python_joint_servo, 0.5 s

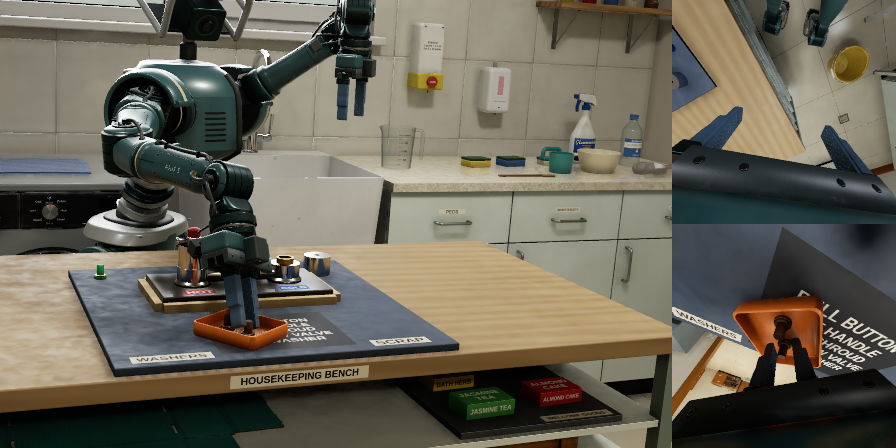R joints 74 69 -71 42 71 -60 -14, 504 -748 38, 34 -39 -86, 24 92 -32, 23. L joints 126 10 -95 80 -56 97 -109, 417 -9 277, 0 0 -100, 0 100 0, 110. Torso joints 342. Base. Camera 1015 -1974 458, -29 93 -20, 95 31 6
right.servo_j([1.288, 1.200, -1.236, 0.735, 1.232, -1.045, -0.236])
right.gripper.move(0.023)
left.servo_j([2.192, 0.180, -1.661, 1.398, -0.973, 1.699, -1.911])
left.gripper.move(0.110)
torso.move(0.342)
base.move(0.000, 0.000, 0.000)

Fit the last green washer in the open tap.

right.servo_j([1.464, 1.228, -1.183, 0.776, 1.168, -1.314, -0.198])
left.servo_j([2.193, 0.180, -1.661, 1.399, -0.972, 1.699, -1.910])
